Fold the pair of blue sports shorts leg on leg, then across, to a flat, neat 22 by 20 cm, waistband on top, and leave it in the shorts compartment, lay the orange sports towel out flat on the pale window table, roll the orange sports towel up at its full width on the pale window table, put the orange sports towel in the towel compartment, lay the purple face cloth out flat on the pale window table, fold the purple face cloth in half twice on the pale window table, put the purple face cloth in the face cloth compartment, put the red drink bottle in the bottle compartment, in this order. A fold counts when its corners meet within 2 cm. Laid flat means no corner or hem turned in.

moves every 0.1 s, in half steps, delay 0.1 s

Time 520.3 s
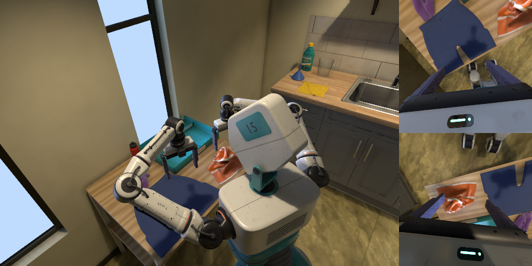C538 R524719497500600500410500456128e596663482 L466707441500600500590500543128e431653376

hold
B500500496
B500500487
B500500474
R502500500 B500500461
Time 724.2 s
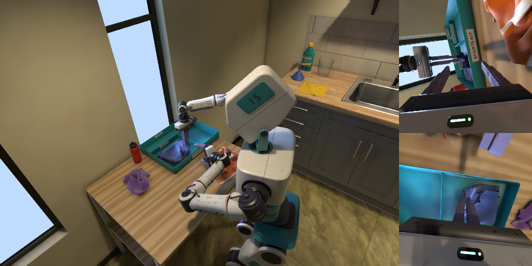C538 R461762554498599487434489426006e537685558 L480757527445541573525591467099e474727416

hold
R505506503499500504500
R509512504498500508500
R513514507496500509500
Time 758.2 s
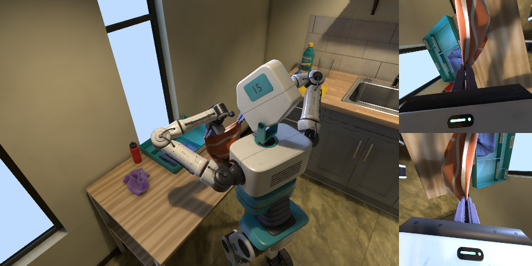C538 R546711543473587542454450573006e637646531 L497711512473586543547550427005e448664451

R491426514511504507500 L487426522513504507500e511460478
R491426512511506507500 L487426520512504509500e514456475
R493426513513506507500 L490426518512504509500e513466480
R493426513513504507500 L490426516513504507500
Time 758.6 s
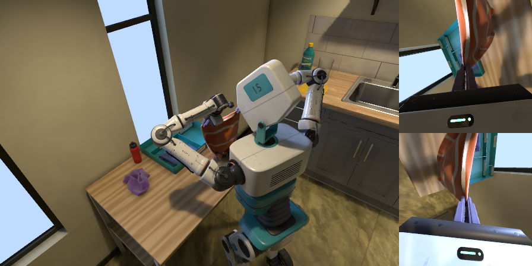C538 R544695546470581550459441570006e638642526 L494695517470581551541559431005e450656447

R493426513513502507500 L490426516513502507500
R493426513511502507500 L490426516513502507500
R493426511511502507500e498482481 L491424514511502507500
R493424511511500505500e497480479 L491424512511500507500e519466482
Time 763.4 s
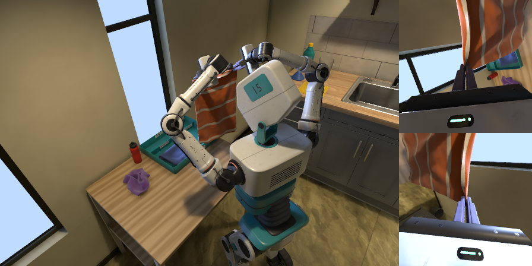C538 R539634553461557573473418550006e631630514 L488634527462557572527582450004e464637439

hold
hold
hold
hold
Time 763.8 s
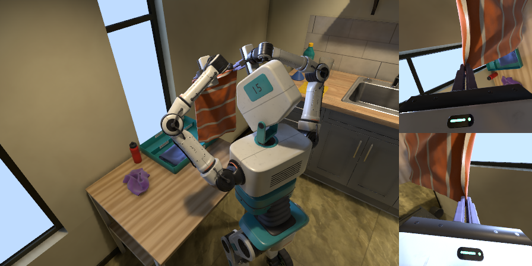C538 R539634553461557573474418550006e631630514 L488634527462557572527582450004e464637439

hold
hold
hold
hold
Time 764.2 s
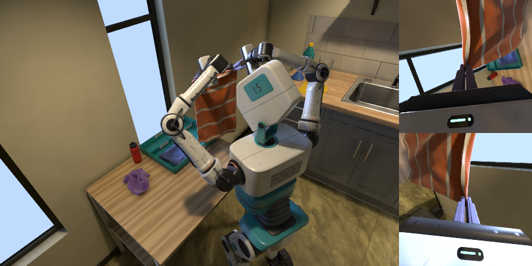C538 R539634553461557573474418550006e631630514 L488634527462557572527582450004e464637439

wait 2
B500500498
B500500493
B500500486
B500500479
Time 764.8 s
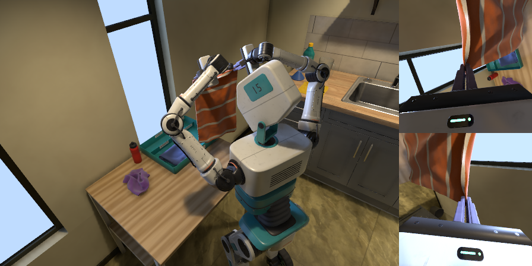C538 R540634554462557573474418551006e632630513 L488634527462557573527582449004e464637440

R502500500 L502500500 B500500472
B500500465
B500500458
R502500500 L502500500 B500500452
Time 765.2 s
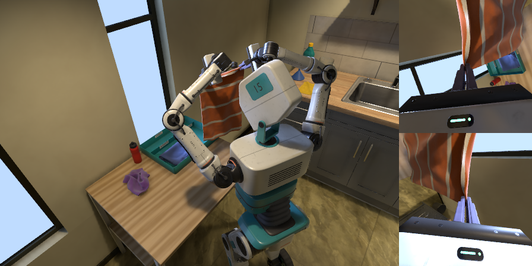C538 R550634556468557576478418553006e638630508 L497634534468557576523582447005e465637449

B500500446
B500500441
B500500437
B500500432
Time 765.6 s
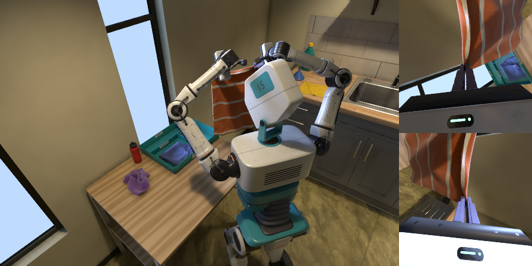C538 R571634557481557580487418555006e650630496 L514634545481557580514582444004e469637466

R502498500 L502498500 B500500428
B500500425
B500500422
L500500500500502500500 B500500420
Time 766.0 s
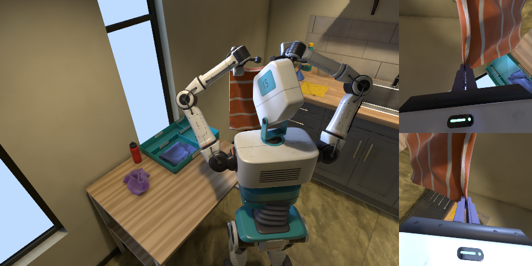C538 R598634554499557582500418557006e661630477 L540634554499557582501582443004e479636487

B500500419
B500500418
R500500498 B500500418
B500500419
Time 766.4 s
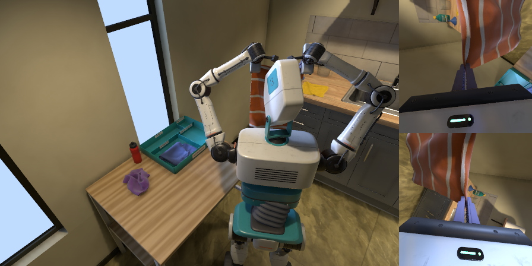C538 R627634543520557580514418555006e669630452 L571634558520557579487582444004e495637508

B500500421
B500500422
B500500425
B500500428
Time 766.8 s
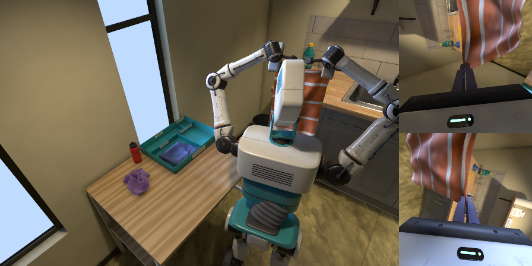C538 R652634526539557572527418550006e671630427 L602634553539557572473582449004e516637525

B500500432
L498500500 B500500436
B500500441
R500500502 B500500446
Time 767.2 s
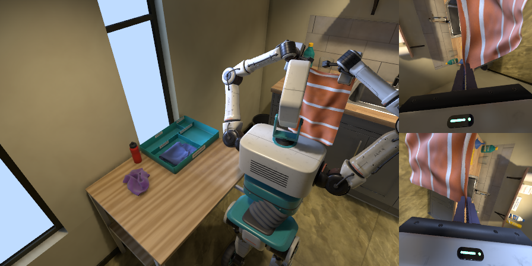C538 R670634506553557563537418543006e667630406 L626634544554557562463582456004e536637534

B500500452
B500500458
R498500500 B500500464
L498500501 B500500471
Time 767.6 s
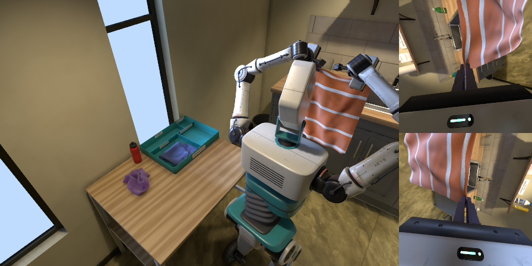C538 R680634490562557554543418537006e662630391 L642634534563557553457582462004e552637538

R498500501 B500500479
B500500486
B500500493
B503500498
